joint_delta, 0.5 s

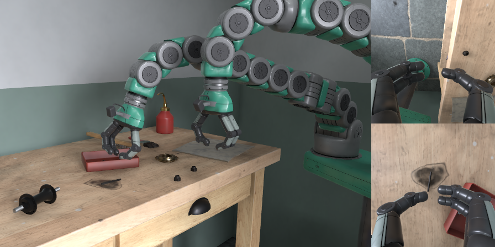R joints -17 24 8 0 -3 29 60, 916 -148 68, 34 3 -94, 48 -86 15, 16, tips 0 -18 129, 12 16 130, -12 16 130. L joints -8 16 -6 9 9 32 134, 702 8 117, -1 0 -100, 44 -90 0, 29, tips 0 24 129, 12 -23 131, -12 -23 131. Camera 1131 804 357, -39 -90 -20, -92 40 2

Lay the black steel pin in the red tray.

R499508499496510498508501t500499500i500501500m500501500 L499513499487493503546499t500500500i500500500m500500500
